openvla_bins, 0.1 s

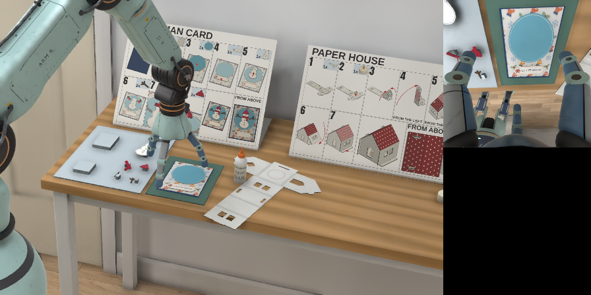R -123 43 1804, -5 86 50, 68 40 -62, 142, tips 0 -82 147, 71 41 147, -71 41 147. Base. Camera 1014, 5 -86 -50

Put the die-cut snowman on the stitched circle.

127 127 129 128 128 128 255 128 132 128 124 126 128 132 126 128 128 128 128
